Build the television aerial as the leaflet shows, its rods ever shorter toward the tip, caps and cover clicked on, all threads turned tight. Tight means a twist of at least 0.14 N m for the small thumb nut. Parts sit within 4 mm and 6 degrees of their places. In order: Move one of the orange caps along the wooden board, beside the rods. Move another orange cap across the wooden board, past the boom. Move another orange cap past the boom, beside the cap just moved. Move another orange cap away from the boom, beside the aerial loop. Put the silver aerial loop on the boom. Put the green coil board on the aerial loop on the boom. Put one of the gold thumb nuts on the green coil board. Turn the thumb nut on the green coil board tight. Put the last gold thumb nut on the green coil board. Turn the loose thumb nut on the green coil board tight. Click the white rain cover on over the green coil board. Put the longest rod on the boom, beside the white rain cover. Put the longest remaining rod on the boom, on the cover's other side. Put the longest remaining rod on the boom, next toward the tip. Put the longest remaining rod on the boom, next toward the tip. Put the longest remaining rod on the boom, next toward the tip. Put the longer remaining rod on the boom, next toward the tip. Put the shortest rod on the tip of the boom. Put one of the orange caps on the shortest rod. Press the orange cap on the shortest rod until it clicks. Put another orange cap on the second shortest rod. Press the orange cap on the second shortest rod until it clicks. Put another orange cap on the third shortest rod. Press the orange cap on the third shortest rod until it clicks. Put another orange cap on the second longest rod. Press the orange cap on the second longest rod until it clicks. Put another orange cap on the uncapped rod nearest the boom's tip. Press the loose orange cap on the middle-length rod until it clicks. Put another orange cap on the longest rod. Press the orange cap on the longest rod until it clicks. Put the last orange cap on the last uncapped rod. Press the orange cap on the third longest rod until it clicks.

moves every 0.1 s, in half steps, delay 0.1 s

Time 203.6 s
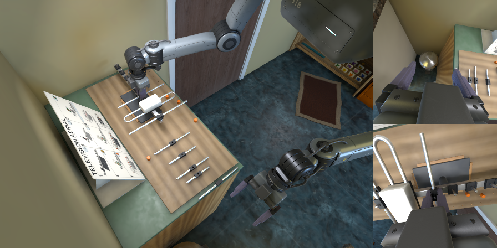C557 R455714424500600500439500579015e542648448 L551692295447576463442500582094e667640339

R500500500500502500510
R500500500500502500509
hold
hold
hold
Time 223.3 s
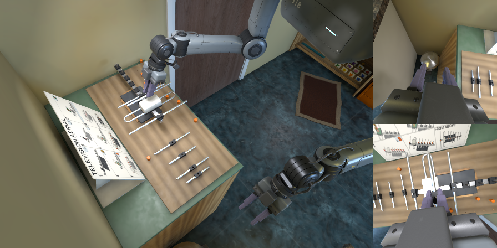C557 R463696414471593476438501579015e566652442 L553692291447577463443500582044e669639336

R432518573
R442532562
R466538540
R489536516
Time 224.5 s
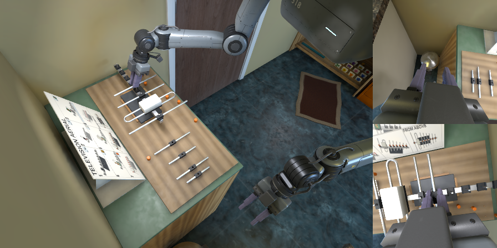C557 R446706432470593477439500579015e551650447 L553692291447577463443500582044e669639336

R501522502
R500526500e498500520
R500524500e497500518
R501516502
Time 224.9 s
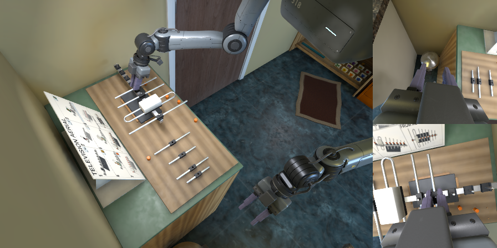C557 R446711432470593477439500579015e550650450 L553692291447577463443500582044e669639336

R502508499
hold
hold
R500500500500500500510
R500500500500500500509
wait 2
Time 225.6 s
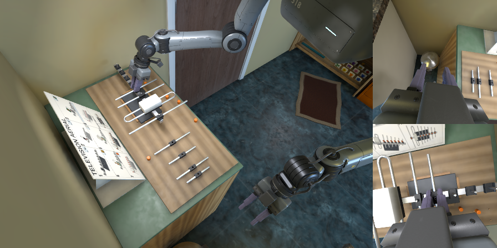C557 R446712432470592477439500579015e550650450 L553692291447577463443500582044e669639336

hold
hold
hold
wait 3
R500484500
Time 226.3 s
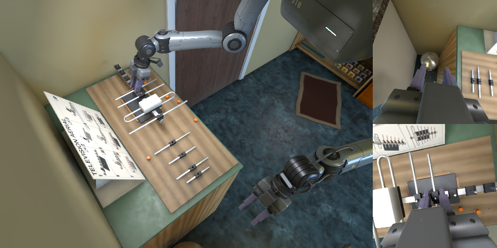C557 R446712432470593477439500579024e550650450 L553692291447577463443500582044e669639336

R502466499
R507450489502502499500
R519442477504500495503
R537450454506500491500
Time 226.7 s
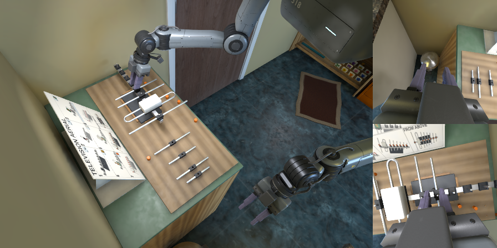C557 R448702429471593478439500579024e552651446 L553692291447577463443500582044e669639336

R553470434507500489500
R563490423509500488500
R565502422509500488500
R565508422509500488500
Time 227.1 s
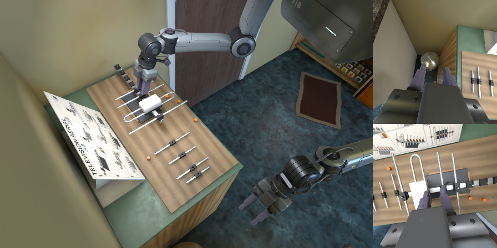C557 R461698414480597484439500579027e558652445 L553692291447577463443500582044e669639336

R565512419510500486500
R565514419510500486500
R565518422509500488500
R563524423509500488500
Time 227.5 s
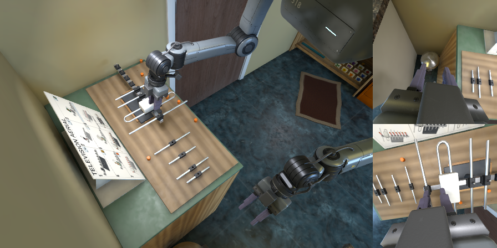C557 R476701396489599492439500579027e559652446 L553692291447577463443500582044e669639336

R561532424509500488500
R556546430507498489500
R550560441505500490500
R538574455505500492500
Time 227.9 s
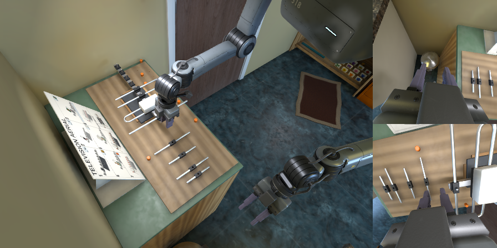C557 R488712381498600498439500579027e556651443 L553692291447577463443500582044e669639336

R525580468504500495500
R512566485
R504542495
R500520500
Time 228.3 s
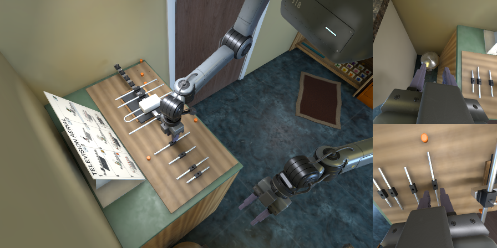C557 R492726376500600501439500579027e552650440 L553692291447577463443500582044e669639336

hold
hold
hold
R500512500
R500526500
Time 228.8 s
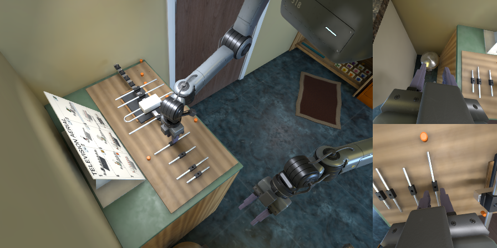C557 R492727376500600500439500579027e551650440 L553692291447577463443500582044e669639336

R498536501
R498542501
R500538500
R499526498
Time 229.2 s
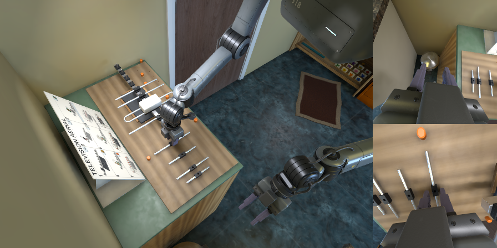C557 R492734377500600500439500579027e549649439 L553692291447577463443500582044e669639336

R500514500
hold
hold
R500500500500500500473
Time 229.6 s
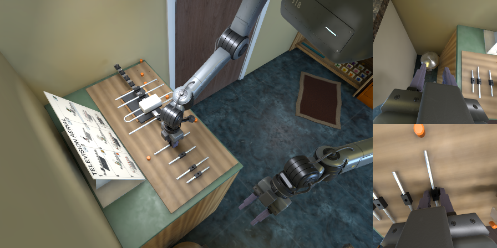C557 R492738377500600500439500579027e548648438 L553692291447577463443500582044e669639336

hold
R499500498
hold
hold
